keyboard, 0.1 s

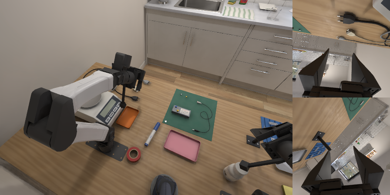R 424 501 221, 26 50 83, -63 -56 53, 69. L -63 526 527, 34 64 69, -90 -1 44, 69. Camera 641, 0 76 64, 100 0 0

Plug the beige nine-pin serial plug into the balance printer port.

R> a17 r11 w11 i1 q3 l2 x2 L> a1 r2 w6 k3 q2 l1 x2
